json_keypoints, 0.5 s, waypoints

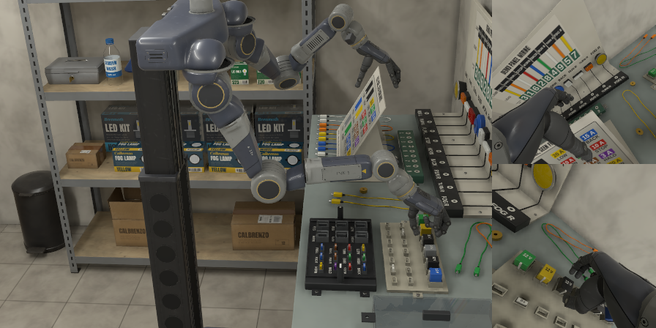R 634 -138 58, 4 0 -100, 100 0 4, 40, tips 15 19 124, 24 74 125, 6 74 125, -10 40 66, -22 39 59. L 510 303 322, 0 0 -100, -100 0 0, 96, tips 15 12 123, 21 -106 124, 4 -106 125, -13 -107 122, -28 -104 102. Base. Camera 406 -1758 1035, -14 89 -43, 99 13 -5
{"right": {"points": [629.1, -137.7, 178.0, 604.4, -138.0, 56.8, 664.4, -137.7, 59.4], "thumb": [15.0, 19.1, 124.4], "index": [23.9, 74.3, 125.4], "middle": [5.9, 74.0, 125.3], "ring": [-10.4, 39.8, 66.1], "little": [-21.5, 39.4, 59.5]}, "left": {"points": [510.7, 302.7, 442.1, 452.3, 302.5, 322.3, 568.3, 302.6, 322.0], "thumb": [15.1, 12.0, 123.1], "index": [21.1, -105.7, 124.2], "middle": [4.0, -106.2, 125.3], "ring": [-12.5, -106.9, 121.5], "little": [-28.1, -104.4, 102.2]}, "base": [0.0, 0.0, 0.000]}

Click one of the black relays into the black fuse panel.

{"right": {"points": [630.1, -136.8, 157.6, 606.0, -137.1, 36.3, 666.1, -136.8, 39.3], "thumb": [15.0, 18.7, 124.4], "index": [24.0, 74.7, 125.3], "middle": [6.0, 73.9, 125.4], "ring": [-9.7, 40.3, 65.5], "little": [-21.3, 39.4, 59.5]}, "left": {"points": [510.3, 302.4, 442.3, 452.1, 302.3, 322.4, 568.1, 302.4, 322.2]}, "base": [0.1, 0.0, 0.000]}
